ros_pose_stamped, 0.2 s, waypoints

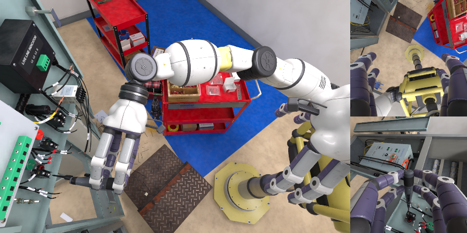R 936 199 1404, 10 91 -40, -7 40 91, 23, tips 29 -24 234, 29 25 234, -29 25 234, -29 -25 234. L 462 69 1502, 0 0 -100, -25 -97 0, 202, tips 29 117 235, 29 -117 235, -29 -117 235, -29 117 235. Camera 783 249 1960, -1 -46 -89, -99 -12 7
right_pose: {position: {x: 0.9355, y: 0.1990, z: 1.4042}, orientation: {x: -0.002, y: 0.836, z: 0.545, w: 0.062}}
right_gripper: {position: 0.0232}
right_thumb: {thumb_x: 0.0292, thumb_y: -0.0239, thumb_z: 0.2337}
right_index: {index_x: 0.0295, index_y: 0.0249, index_z: 0.2338}
right_middle: {middle_x: -0.0295, middle_y: 0.0251, middle_z: 0.2341}
right_ring: {ring_x: -0.0295, ring_y: -0.0246, ring_z: 0.2338}
left_pose: {position: {x: 0.4624, y: 0.0693, z: 1.5018}, orientation: {x: 0.992, y: -0.124, z: 0.000, w: 0.000}}
left_gripper: {position: 0.2017}
left_thumb: {thumb_x: 0.0295, thumb_y: 0.1168, thumb_z: 0.2346}
left_index: {index_x: 0.0295, index_y: -0.1167, index_z: 0.2346}
left_middle: {middle_x: -0.0295, middle_y: -0.1167, middle_z: 0.2346}
left_ring: {ring_x: -0.0295, ring_y: 0.1168, ring_z: 0.2345}

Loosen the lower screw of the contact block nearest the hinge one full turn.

right_pose: {position: {x: 0.9350, y: 0.1998, z: 1.4043}, orientation: {x: -0.003, y: 0.835, z: 0.546, w: 0.063}}
right_gripper: {position: 0.0086}
right_thumb: {thumb_x: 0.0287, thumb_y: -0.0009, thumb_z: 0.2237}
right_index: {index_x: 0.0305, index_y: -0.0061, index_z: 0.2208}
right_middle: {middle_x: -0.0285, middle_y: -0.0059, middle_z: 0.2209}
right_ring: {ring_x: -0.0285, ring_y: 0.0074, ring_z: 0.2198}
left_pose: {position: {x: 0.4624, y: 0.0692, z: 1.5018}, orientation: {x: 0.992, y: -0.124, z: 0.000, w: 0.000}}
